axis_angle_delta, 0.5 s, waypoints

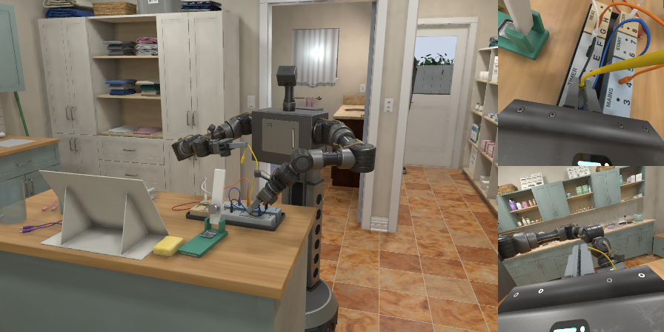R 515 68 306, -17 98 14, 99 17 0, 3. L 592 157 69, 26 -64 -72, -93 -37 -1, 10. Base. Camera 1796 1044 631, -78 -58 -25, -60 80 0

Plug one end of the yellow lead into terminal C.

right position: 0.2 0.1 0.0; rotation: -0.02 0.51 -0.86 0.2; gripper: 0.3
left position: -0.1 0.1 -0.5; rotation: 0.37 0.89 0.28 0.8; gripper: 0.0
base: 0.0 0.0 0.0
